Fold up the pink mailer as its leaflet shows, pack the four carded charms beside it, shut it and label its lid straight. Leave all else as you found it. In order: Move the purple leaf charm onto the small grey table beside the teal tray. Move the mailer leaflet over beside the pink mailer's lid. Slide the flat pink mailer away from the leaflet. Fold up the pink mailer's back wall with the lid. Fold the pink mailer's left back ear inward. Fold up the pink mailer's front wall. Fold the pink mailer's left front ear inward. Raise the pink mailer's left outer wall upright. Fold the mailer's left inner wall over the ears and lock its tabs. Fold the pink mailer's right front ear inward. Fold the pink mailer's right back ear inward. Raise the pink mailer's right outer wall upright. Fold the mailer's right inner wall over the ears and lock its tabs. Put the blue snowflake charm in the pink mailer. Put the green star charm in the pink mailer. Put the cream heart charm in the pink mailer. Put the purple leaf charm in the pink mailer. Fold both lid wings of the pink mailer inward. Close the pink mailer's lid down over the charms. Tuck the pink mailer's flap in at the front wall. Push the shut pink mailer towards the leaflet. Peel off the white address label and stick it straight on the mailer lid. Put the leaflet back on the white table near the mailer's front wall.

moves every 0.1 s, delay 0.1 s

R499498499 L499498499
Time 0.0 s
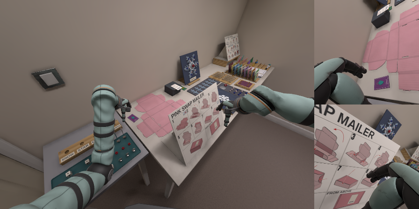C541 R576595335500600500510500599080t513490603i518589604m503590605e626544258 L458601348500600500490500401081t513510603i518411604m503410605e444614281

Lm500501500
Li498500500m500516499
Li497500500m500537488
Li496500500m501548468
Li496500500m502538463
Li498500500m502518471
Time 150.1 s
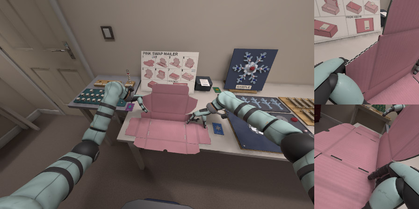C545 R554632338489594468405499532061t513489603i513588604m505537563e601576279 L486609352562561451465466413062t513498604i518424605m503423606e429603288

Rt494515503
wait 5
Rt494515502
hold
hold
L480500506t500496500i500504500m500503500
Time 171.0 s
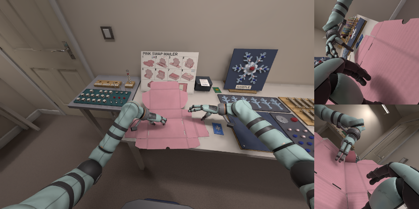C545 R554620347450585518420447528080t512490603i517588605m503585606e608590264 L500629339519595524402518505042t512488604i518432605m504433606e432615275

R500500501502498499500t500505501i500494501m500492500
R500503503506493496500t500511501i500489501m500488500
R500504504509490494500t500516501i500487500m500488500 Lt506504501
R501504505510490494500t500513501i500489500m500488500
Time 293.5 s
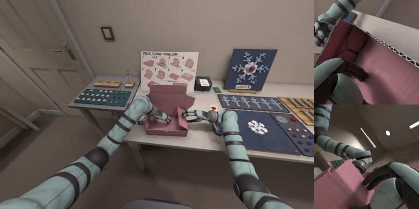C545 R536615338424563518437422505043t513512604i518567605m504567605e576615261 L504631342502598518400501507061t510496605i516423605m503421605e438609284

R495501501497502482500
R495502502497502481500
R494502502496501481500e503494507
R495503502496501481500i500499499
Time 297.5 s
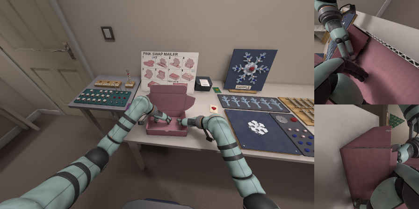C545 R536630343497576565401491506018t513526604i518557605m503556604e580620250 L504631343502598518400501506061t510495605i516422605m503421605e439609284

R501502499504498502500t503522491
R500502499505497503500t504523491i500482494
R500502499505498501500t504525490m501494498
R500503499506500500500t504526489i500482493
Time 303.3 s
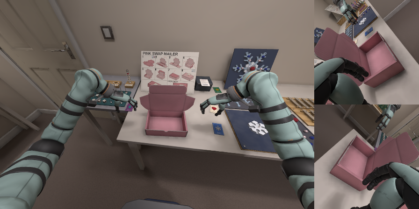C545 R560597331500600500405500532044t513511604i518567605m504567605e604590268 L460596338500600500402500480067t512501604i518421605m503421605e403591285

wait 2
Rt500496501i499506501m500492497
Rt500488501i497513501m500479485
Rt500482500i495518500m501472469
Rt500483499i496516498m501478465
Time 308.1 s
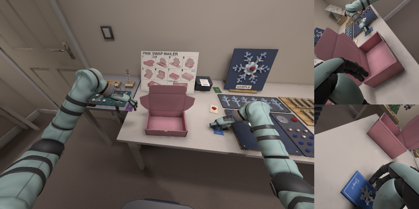C545 R584635332500600500402500522029t513511591i513568591m505536562e599604259 L460596338500600500402500480067t512501604i518421605m503421605e403591285

Rt500503500i500496499m500500498
R499501499m500500497
R500497499
R500492499i500497500m500500497
R499487499t501505499i501495500m500500497
R499484498e501496503
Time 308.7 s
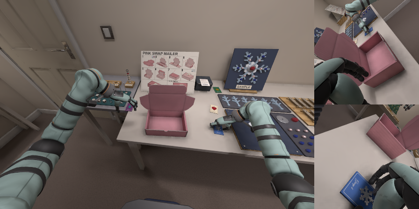C545 R584634331500600500402500522028t513511591i513567591m505536559e600603259 L460597338500600500402500480067t512501604i518421605m503421605e403591285

R500480498e502494504
R500476499i501493499m500500497e505491505
R500471499
R500469499
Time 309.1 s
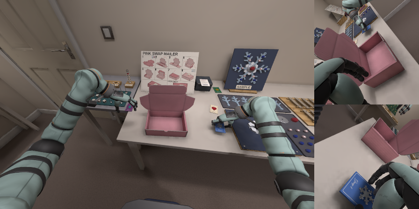C545 R584626331500600500402500522028t514512591i513568592m506536556e602601260 L460596338500600500402500480067t512501604i518421605m503421605e403591285

R500480499
R500493499t499504499m500501498
hold
hold
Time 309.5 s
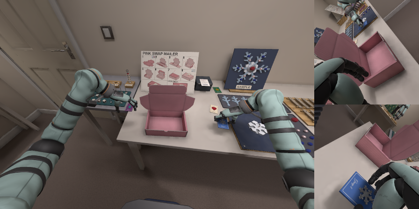C545 R584618331500600500402500522028t514512591i513568592m506537554e605597261 L460597338500600500402500480067t512501604i518421605m503421605e403591285

hold
R494477499
R486459499
R470469500e496491512
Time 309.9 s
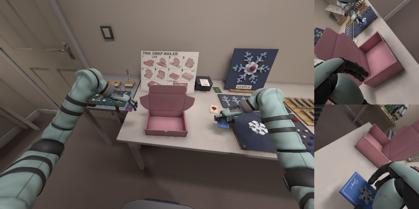C545 R583614331500600500402500522028t513512591i513568592m506537553e606595261 L460597338500600500402500480067t512501604i518421605m503421605e402591285

R454488500e483505513
R447498501e478510513
R446501501e476510513
R447502500500499501500e474510513
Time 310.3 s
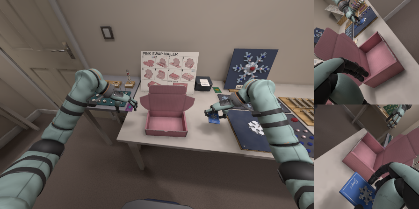C545 R566607332500600500402501522028t513512591i513568592m506537553e602594266 L460597338500600500402500480067t512501604i518421605m503421605e403591285

R447501500e472509514
R447501501e470507514
R447501501e469506513
R447501500501500500500e467505513
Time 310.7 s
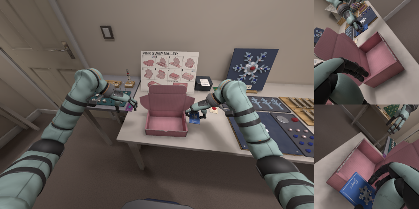C545 R542608333500600499402500521028t513512591i513568592m506537553e590598272 L460596338500600500402500480067t512501604i518421605m503421605e403591285

R447502500e466504512
R448502500e464502511
R449504500e464502508
R454514501e467504504
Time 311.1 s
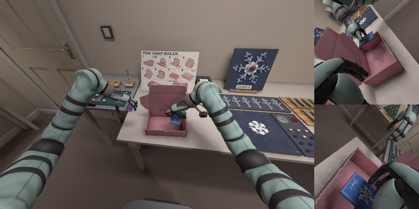C545 R519609333501600500402501521028t513512591i513568592m506537553e576599277 L461596337500600500402500480067t512501604i518421605m503421605e403591285

R463526501e478505500
R479533500e492506496
R494536499e503507494
R502534499e504508492
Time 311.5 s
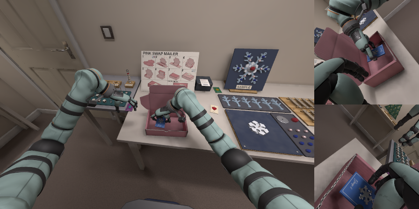C545 R502620334501600500402501521028t513512591i513568592m506537553e567601278 L461597338500600500402500480067t512501604i518421605m503421605e403591285

R503528499
R501518499
R501510499
R501503499
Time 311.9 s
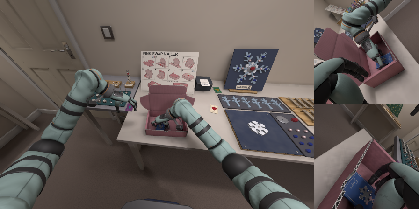C545 R502633334500600500402500521028t513512591i513568592m506537553e567605274 L460597338500600500402500480067t512501604i518421605m503421605e403591285

hold
hold
R501499499t500502499i500497499 L494493498500493500500
R501497499t501500500i500499500 L487487497500486500500
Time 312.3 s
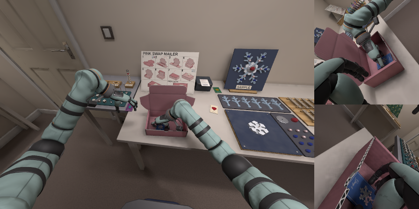C545 R502634334500600500402500521028t513512591i513568592m506537553e567605274 L460596338500600500402500479067t512501604i518421605m503421605e403591285

R501496499t500499500i500501500 L485485496500484500500
R501495499t499498500i500502500 L485485496500484500500e488495493
R501494499t499497501i500503501 L485485497500483500500
R501494499t499492506i499508507m500499504 L487486497500485500500
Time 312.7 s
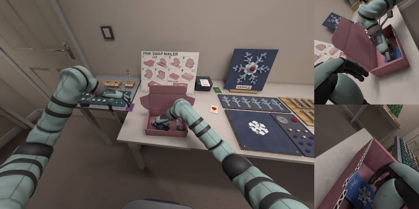C545 R502633334500600500402500521030t513510591i513569592m506537553e567605274 L453591337500600500410500456067t512501604i518421605m503421605e397589282

R501493499t500494505i500506506m500498506 L492491498500491500500
R501490499m500499508
R501478499t500498502i500501501
R503464499m500501504
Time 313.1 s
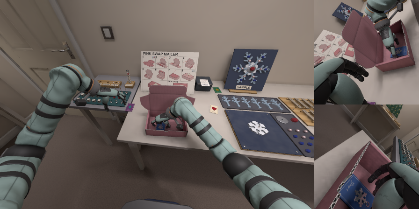C545 R502627334500600500402500521039t513504596i513576598m506536560e568603276 L450588336500600500416500446067t512501604i518421605m503421605e393587280

R509457498
R515458496 L501498498
R524463491500503500500e521489504
R533470485500506500500e529495496
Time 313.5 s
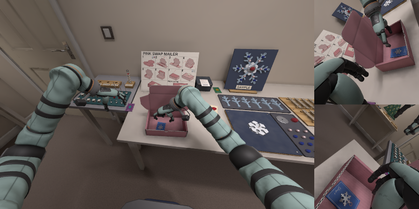C545 R507612333500600501402500521040t513503598i513576598m506537562e573597280 L450588336500600500416500446067t512501604i518421605m503421605e393587280

R539478479499508500500e536498489
R541483475499510500500e540499483
R541485473499511500500e540498479
R540485473499512500500e540496477
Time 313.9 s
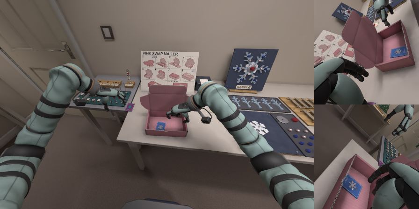C545 R524602324500600501406500535041t513503598i513576598m506537562e588596275 L450588336500600500416500446067t512501604i518421605m503421605e392586280

R540486473499512500500e539494476
R541486473499511500500e538492473
R541485474499511500500e537489470
R541485474499511500500e535487468
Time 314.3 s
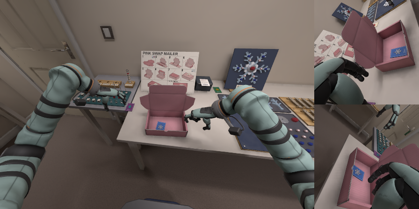C545 R541596313500600501414500550041t513503598i513576598m506537562e605593264 L450588336500600500416500446067t512501604i518421605m503421605e392586280

R541486473499511500500e533487465
R540486473499511500500e530485462
R540486474499512500500e527484459
R537486475499511500500e522486460
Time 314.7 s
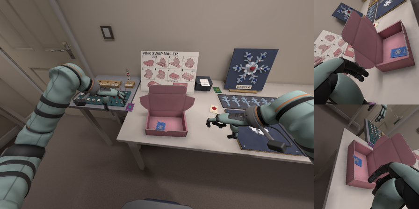C545 R559590301500600501424499564041t513503598i513576598m506537562e620587248 L450588336500600500416500446067t512501604i518421605m503421605e392587280

R523491484500506499500
R508497495500502499500
R501499500
hold
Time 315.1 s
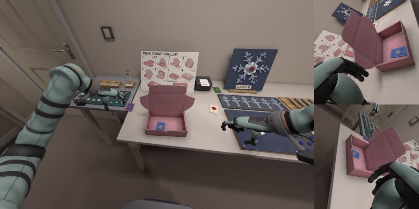C545 R567587297500600501429500570041t513503598i513576598m506537562e626584237 L450588336500600500416500446067t512501604i518421605m503421605e392587280

hold
hold
R500499498 L500497498
R501499498 L500497498
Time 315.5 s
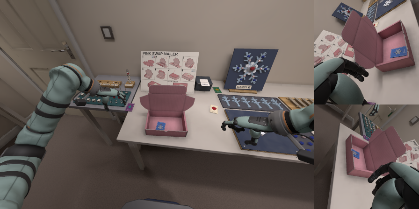C545 R567587296500600500429500570041t513503598i513576598m506537562e626583237 L450588336500600500416500446067t512501604i518421605m503421605e392586280

R501499498
hold
hold
hold
B501494506
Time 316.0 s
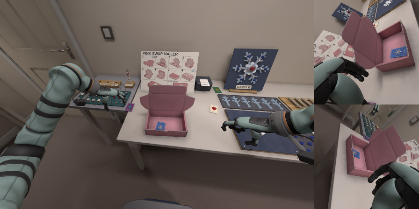C545 R567588296500600500429500570041t513503598i513576598m506537562e626583236 L450587336500600500416500446067t512501604i518421605m503421605e392586280

B503483516
B505472527
B507462537
B510453545
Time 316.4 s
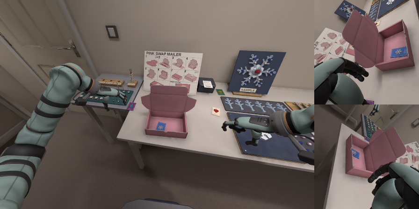C545 R568587296501600500429500571041t513503598i513576598m506537562e626584234 L451588336501600500416501446067t512501604i518421605m503421605e393586282

B512446552
B513441558
B514437561
B514437561
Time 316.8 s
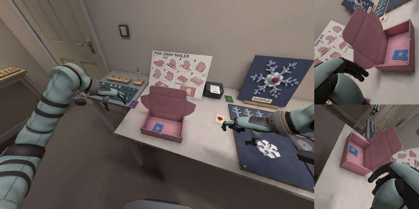C545 R567588296500600500429500570041t513503598i513576598m506537562e623584233 L450587336500600500416500446067t512501604i518421605m503421605e391586283

B513439559
B512442556
B511448551
B510456543
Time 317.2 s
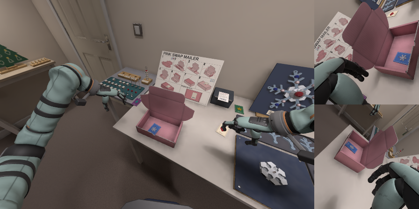C545 R567588296500600500429500570041t513503598i513576598m506537562e623583234 L450587336500600500416500446067t512501604i518421605m503421605e390586282

B508465534
B505476524
B502487513
hold
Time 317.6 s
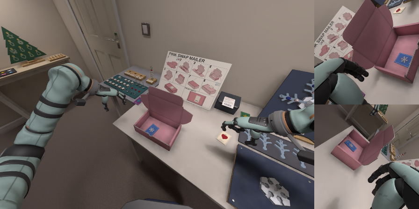C545 R566588296500600500429500570041t513503598i513576598m506537562e624583235 L449587336500600500416500446067t512501604i518421605m503421605e390586280

hold
hold
hold
hold
